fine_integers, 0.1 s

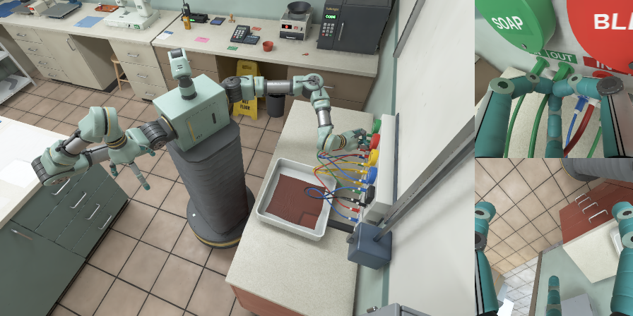R 214 -347 442, 0 0 -100, 57 82 1, 142, tips 0 -82 147, 71 41 147, -71 41 147. L 585 540 212, 32 87 -37, 95 -29 13, 1, tips 0 7 130, 7 -4 135, -10 -4 135. Base. Camera 853 -349 1132, -51 33 -79, 63 77 -8
21396,-34738,44158,9407,29947,91,14210,0,-8182,14668,7072,4082,14673,-7072,4080,14674,58548,54042,21185,-17201,-13901,-12840,112,0,712,12995,681,-445,13503,-966,-393,13512,0,0,0

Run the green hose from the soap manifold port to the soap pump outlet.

21638,-34637,44136,9413,29961,44,14210,0,-8180,14669,7067,4080,14675,-7068,4078,14675,59547,54649,21380,-17149,-13785,-13109,0,0,445,12774,-935,518,12218,858,502,12294,9,3,3
